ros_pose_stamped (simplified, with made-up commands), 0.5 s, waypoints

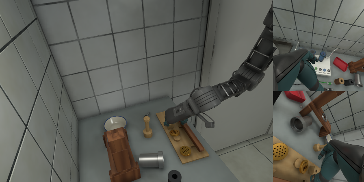R 444 -291 90, -22 -43 -87, 95 -30 -10, 34, tips 15 12 125, 15 78 125, 6 44 73, -10 40 66. L 526 249 382, -10 -67 -74, -88 -29 38, 96, tips 15 12 123, 21 -106 124, 4 -106 125, -13 -107 122. Base. Camera 713 205 648, -19 -81 -55, -95 29 -10
right_pose: {position: {x: 0.4438, y: -0.2911, z: 0.0897}, orientation: {x: 0.773, y: 0.583, z: -0.226, w: 0.109}}
right_gripper: {position: 0.0340}
right_thumb: {thumb_x: 0.0153, thumb_y: 0.0117, thumb_z: 0.1246}
right_index: {index_x: 0.0152, index_y: 0.0778, index_z: 0.1253}
right_middle: {middle_x: 0.0063, middle_y: 0.0436, middle_z: 0.0734}
right_ring: {ring_x: -0.0103, ring_y: 0.0401, ring_z: 0.0656}
left_pose: {position: {x: 0.5259, y: 0.2493, z: 0.3822}, orientation: {x: 0.792, y: -0.493, z: 0.144, w: 0.331}}
left_gripper: {position: 0.0960}
left_thumb: {thumb_x: 0.0150, thumb_y: 0.0120, thumb_z: 0.1231}
left_index: {index_x: 0.0211, index_y: -0.1057, index_z: 0.1242}
left_middle: {middle_x: 0.0040, middle_y: -0.1062, middle_z: 0.1253}
left_ring: {ring_x: -0.0126, ring_y: -0.1069, ring_z: 0.1215}
base: {forward: 0.0000, left: 0.0000, turn_left: 0.000}

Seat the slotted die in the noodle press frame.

right_pose: {position: {x: 0.4438, y: -0.2924, z: 0.0574}, orientation: {x: 0.773, y: 0.583, z: -0.225, w: 0.110}}
right_gripper: {position: 0.0371}
right_thumb: {thumb_x: 0.0153, thumb_y: 0.0110, thumb_z: 0.1246}
right_index: {index_x: 0.0152, index_y: 0.0816, index_z: 0.1253}
right_middle: {middle_x: 0.0063, middle_y: 0.0436, middle_z: 0.0742}
right_ring: {ring_x: -0.0093, ring_y: 0.0401, ring_z: 0.0660}
left_pose: {position: {x: 0.5261, y: 0.2493, z: 0.3823}, orientation: {x: 0.792, y: -0.493, z: 0.144, w: 0.331}}
